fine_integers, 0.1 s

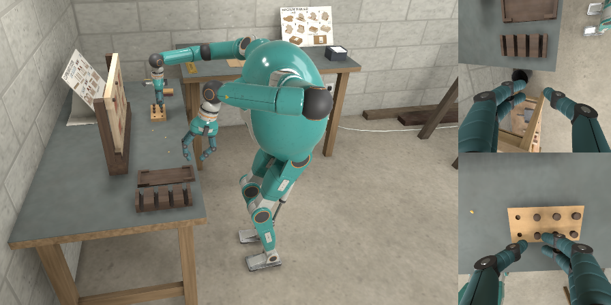R 503 -369 841, 1 -2 -100, 2 -100 2, 21, tips 0 -20 146, 12 19 147, -12 18 147. L 396 398 1021, 28 0 -96, -96 3 -28, 27, tips 0 23 146, 12 -22 147, -12 -22 147. Base. Camera 481 1363 1703, -16 -80 -57, -98 19 1
50276,-36861,84129,31184,317,129,2107,0,-1975,14570,1152,1862,14686,-1151,1823,14693,39613,39750,102065,-20413,20957,-2828,2749,0,2269,14561,1151,-2191,14697,-1152,-2187,14686,0,0,0

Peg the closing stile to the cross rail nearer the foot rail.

50052,-37133,83819,31143,258,-267,2076,0,-1982,14567,1152,1853,14690,-1152,1813,14697,39596,39753,102059,-20416,20958,-2828,2775,0,2343,14553,1151,-2203,14692,-1151,-2198,14681,14,-3,1
